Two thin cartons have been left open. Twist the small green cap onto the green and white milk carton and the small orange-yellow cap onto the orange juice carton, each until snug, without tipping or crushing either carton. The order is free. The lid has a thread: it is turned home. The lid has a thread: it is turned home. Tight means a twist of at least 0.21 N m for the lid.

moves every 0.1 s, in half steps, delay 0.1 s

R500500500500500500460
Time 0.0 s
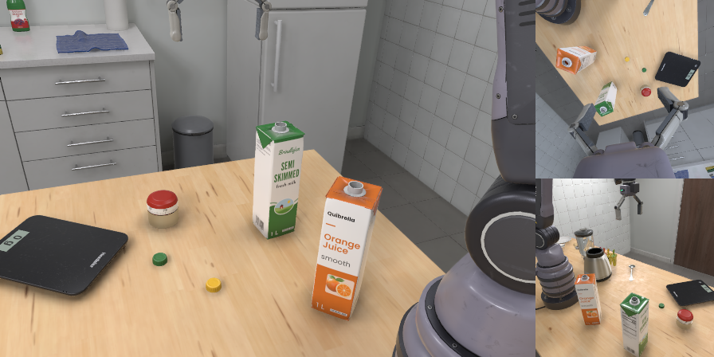C530 R483532391499600500404499471092

R500510500500498500460
R500526500500494500460
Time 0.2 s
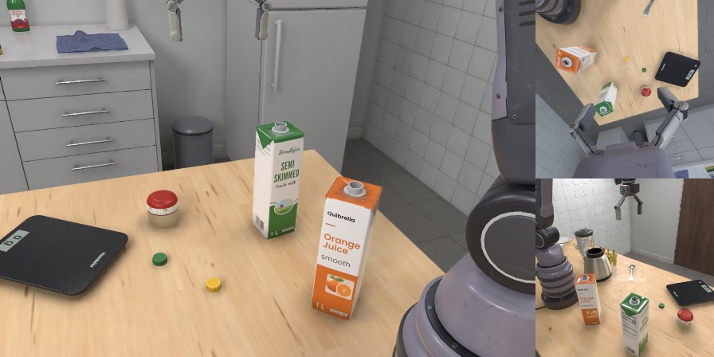C530 R483533391499600500404499471090

R499556502500484500460
R497588503499474498464
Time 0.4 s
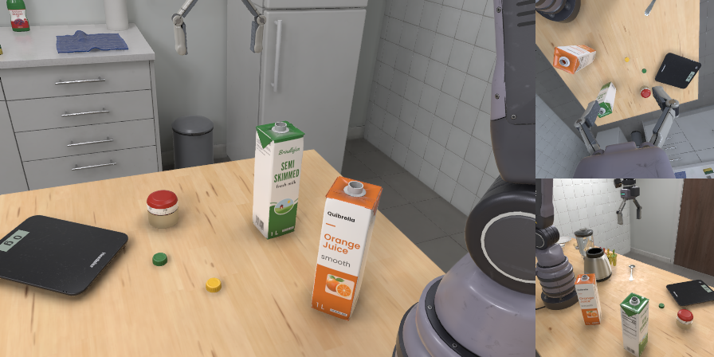C530 R483537391499600500406499467077

R495608504499466498500
R495618504500458500500
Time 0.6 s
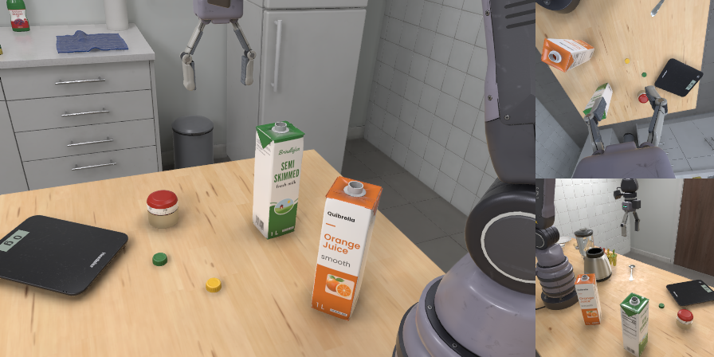C530 R482548391500600500410500457059

R495620504500454500500
R495618506500452500500
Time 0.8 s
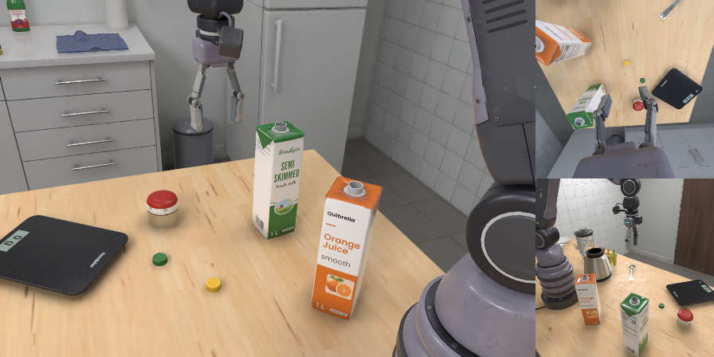C530 R481561392500600500419500442045

R495618506500450500500
R497618503498448501500
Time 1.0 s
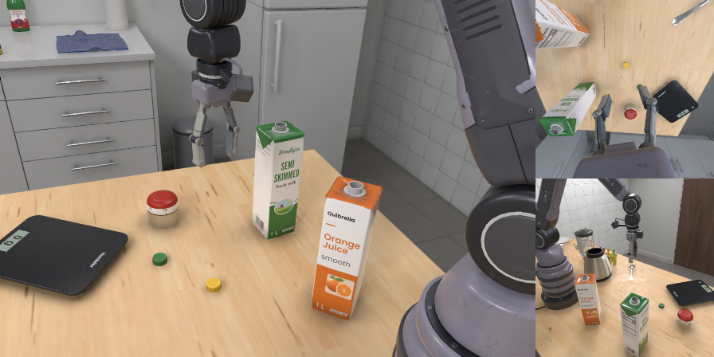C530 R481574393500600500431500428045

R497618503498448501500
R497618503500450500500
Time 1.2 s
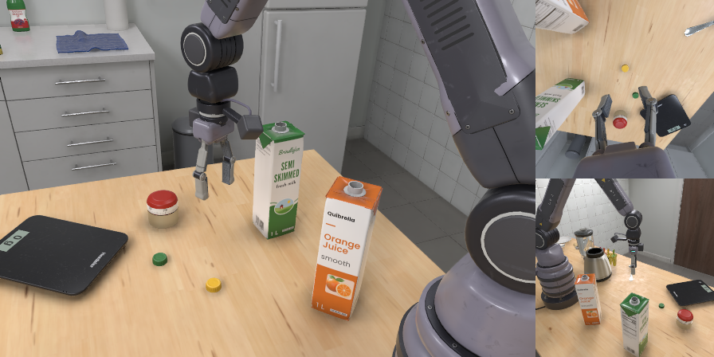C530 R480588393500600499447500415045

R495618504501452502500
R495618504501456502500
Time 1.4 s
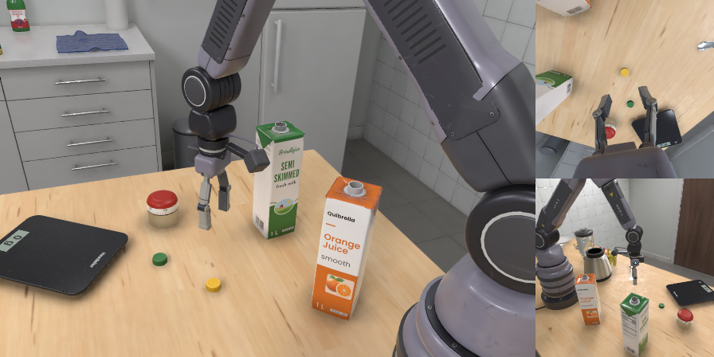C530 R480601393501600500464500407045

R497610503500462500500
R499594502500470500500
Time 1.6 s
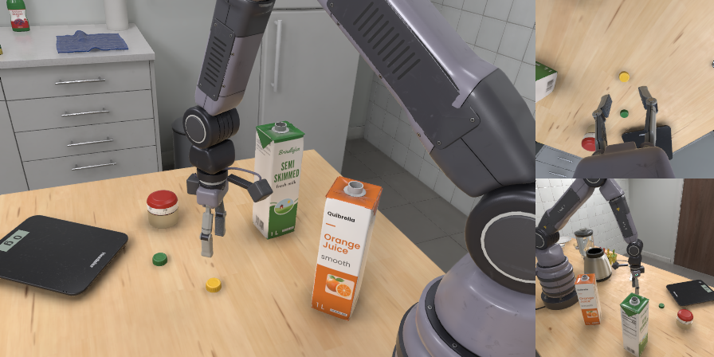C530 R479614394500600500479500402045

R498570501500480500500
R498544501500488500500
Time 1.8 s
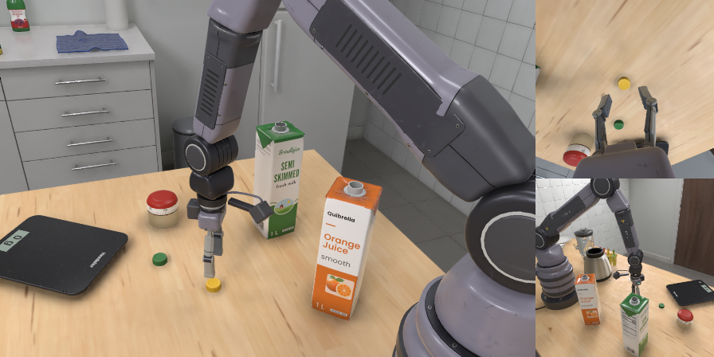C530 R479624394500600500489500401045

R500522500
hold
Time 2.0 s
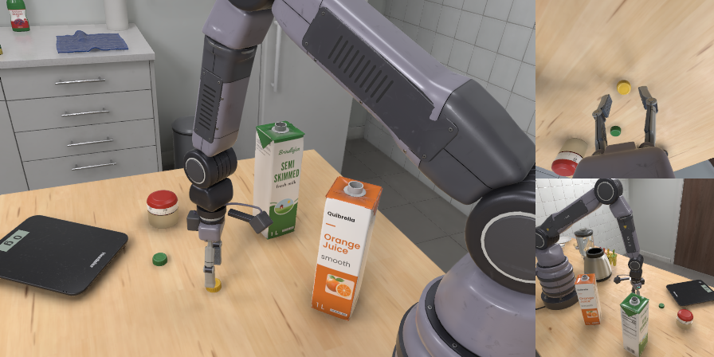C530 R479628394501600500493500400045

hold
hold
R500500500
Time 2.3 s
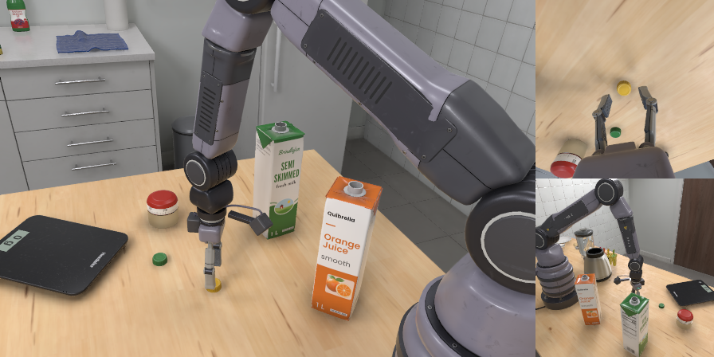C530 R479628394500600500493500400045

R500502500
R501508502
R499516502
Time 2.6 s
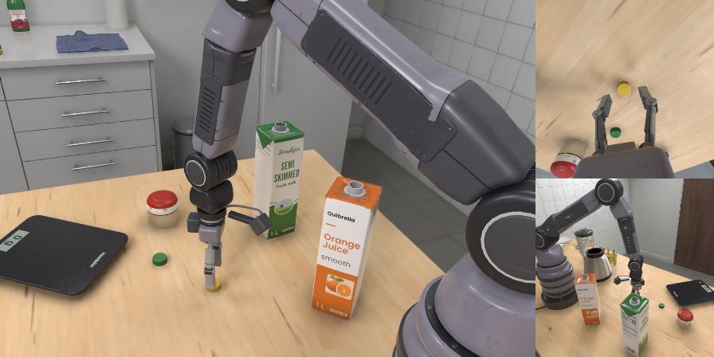C530 R479628394501600500493500400045

R499522502
R500524500
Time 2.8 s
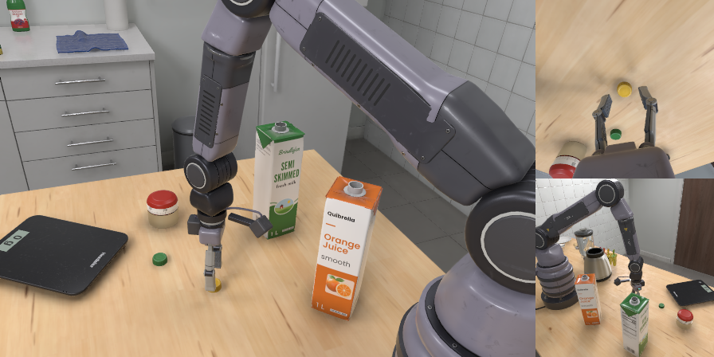C530 R479630395501600500493500400045

R500520500501500502500
R500512500501500502460
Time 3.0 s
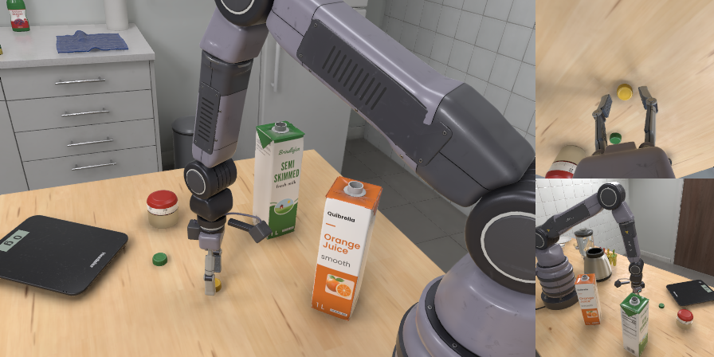C530 R479633395501600500493500400045

R500504500500500500460
R500500500500500500460
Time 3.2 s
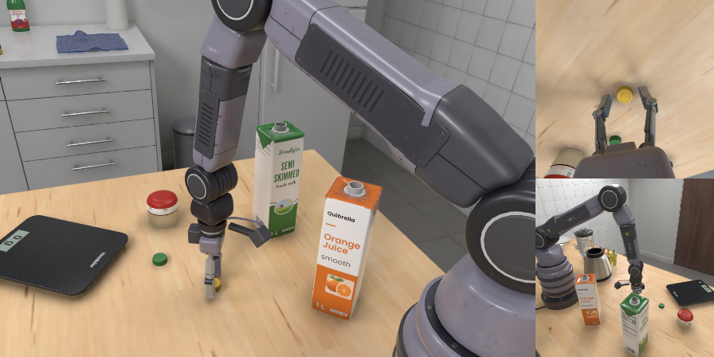C530 R479634395500600500493500400045

R500500500500500500460
R500500500500500500465
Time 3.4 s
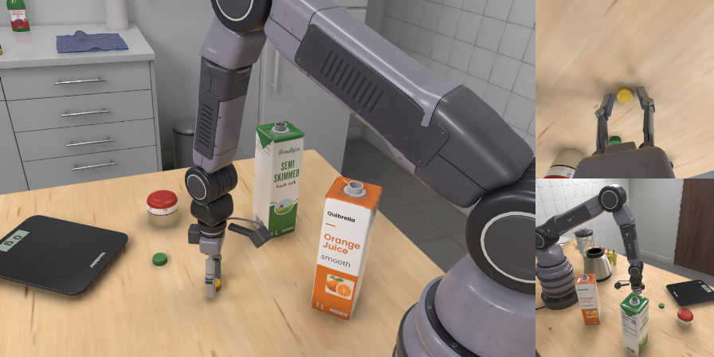C530 R479634395500600500493500400035

hold
hold
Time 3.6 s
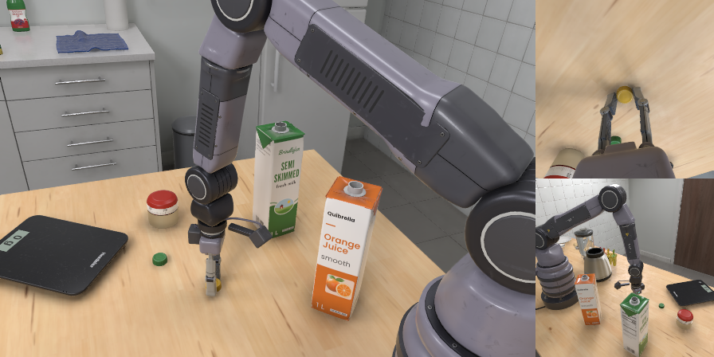C530 R479634395500600500493500400026

hold
hold
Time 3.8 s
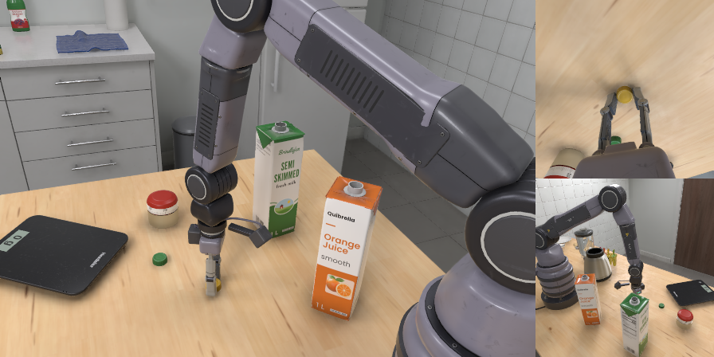C530 R479634395500600500493500400026

hold
R500484500500496500500
R502464499500490500500
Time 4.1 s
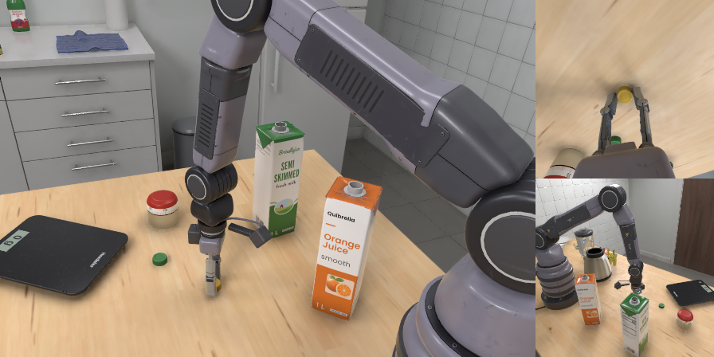C530 R479634395500600500493500400026

R506434500500478500500
R513408500500468500500
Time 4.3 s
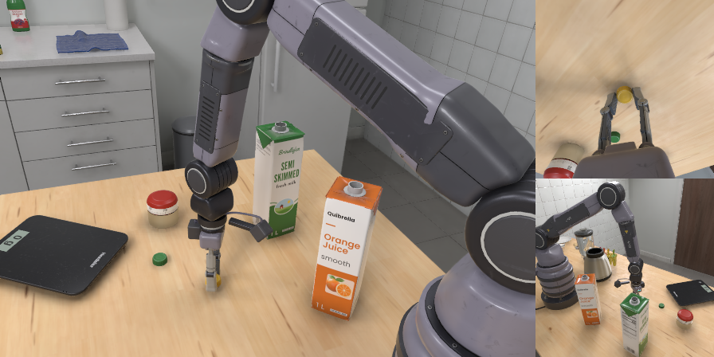C530 R479631395500600500497500400026

R520396498500460500500
R529394498499452498500
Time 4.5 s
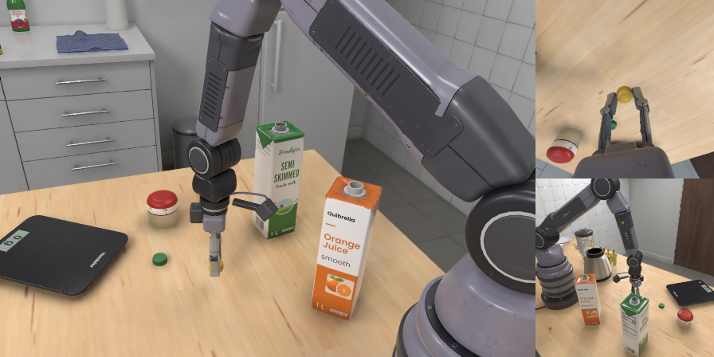C530 R480620395500600500509500400026

R539396497499448498500
R546402494500448500500
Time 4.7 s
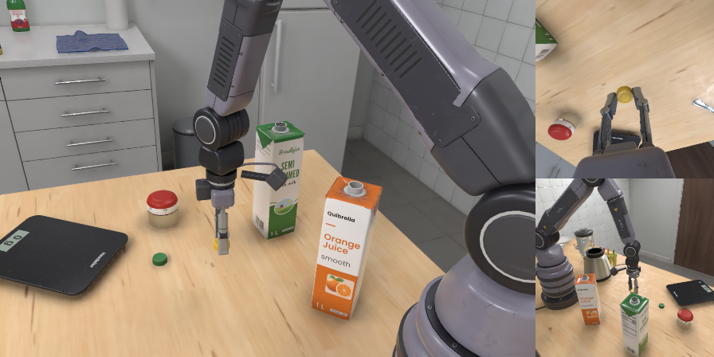C530 R483609394500600500527500404026

R553406494498446501500
R559412495498446501500
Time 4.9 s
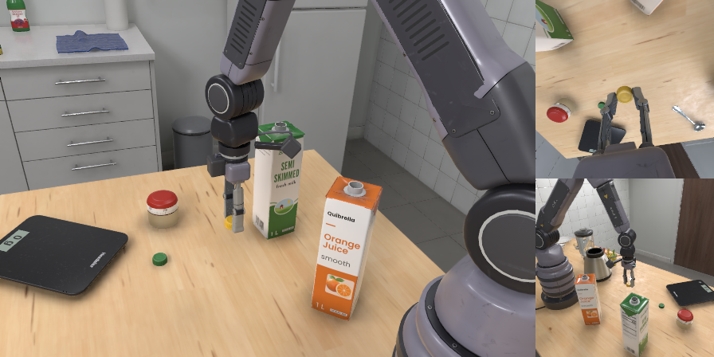C530 R489597394500600501545501411026

R569418494500446500500
R577426491499446498500
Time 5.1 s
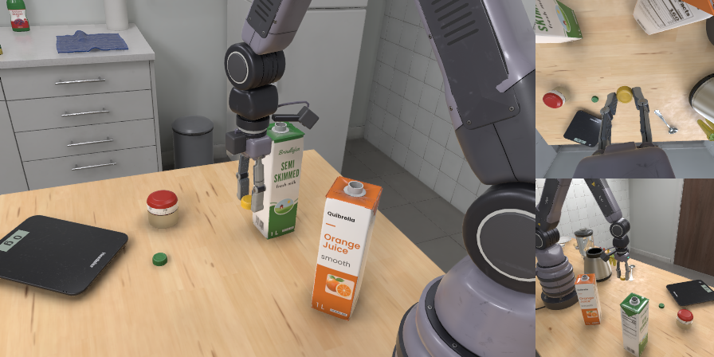C530 R495587393499600500563500422026

R587434490499448498500
R593444491500450500500
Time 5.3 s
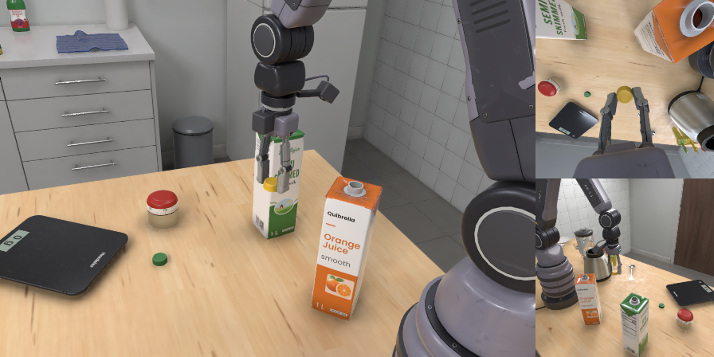C530 R504579392500600500577500437026

R600458491500454500500
R599474489499460498500
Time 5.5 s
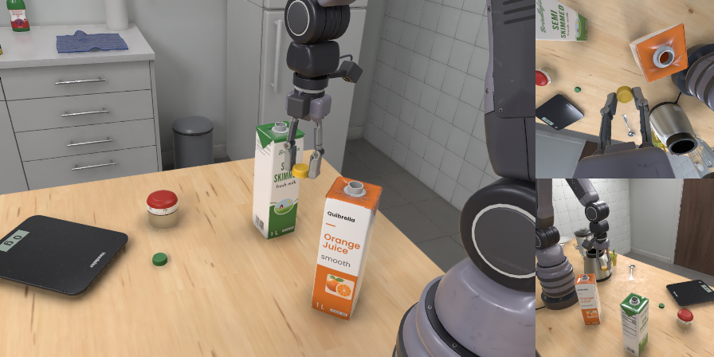C530 R514572391499600500588501453026

R575492492499472498500
R543506497500484500500
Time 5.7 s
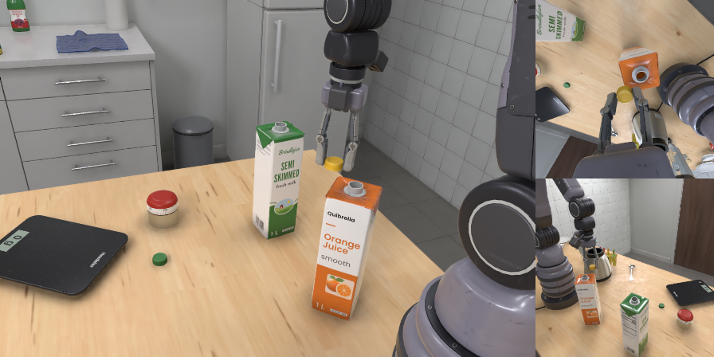C530 R526569390500600500594500467026

R518510499500492500500
R506508498
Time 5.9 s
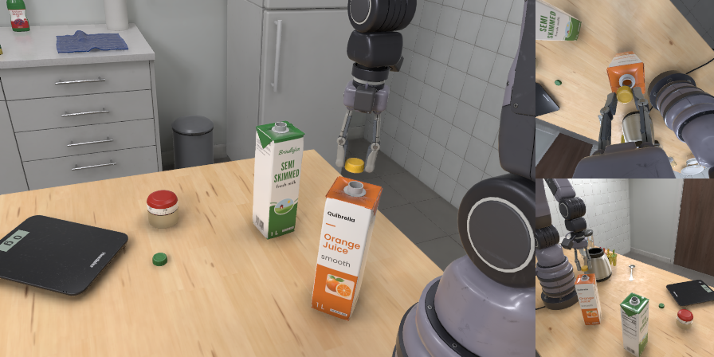C530 R531570390500600500596500473026

R502504501
hold
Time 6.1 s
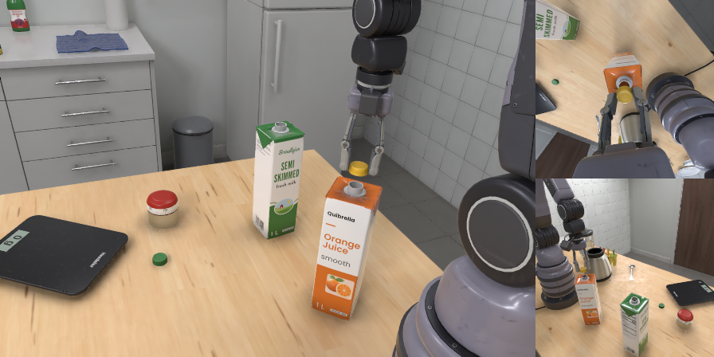C530 R532571389500600500597500474026

hold
hold
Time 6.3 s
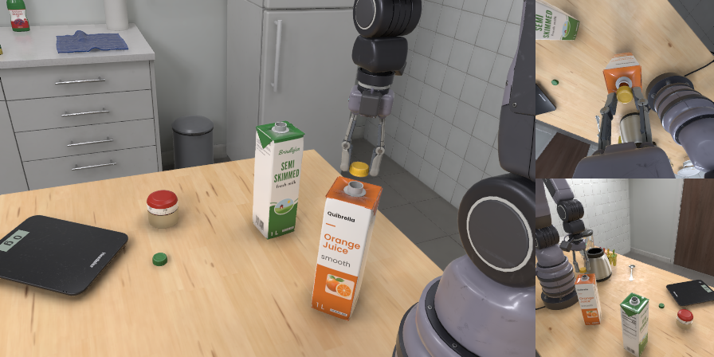C530 R532571390500600500597500474026

R498502501
R499506502
R501508504
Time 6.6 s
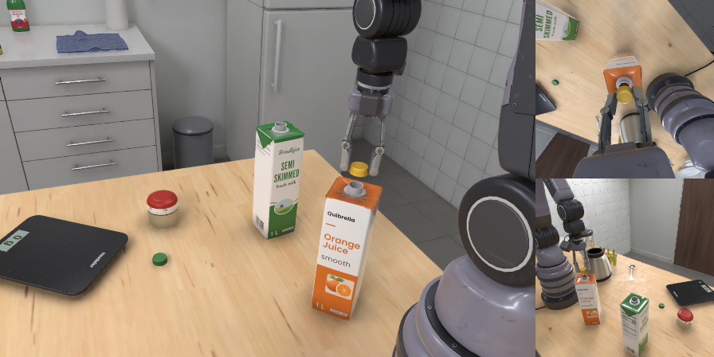C530 R532571390500600500597500474026

R503510503
R501510502
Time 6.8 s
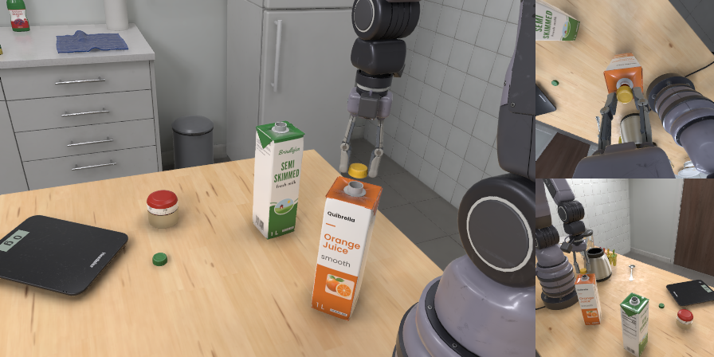C530 R532572390500600500597500474026

R501510502
R501510502
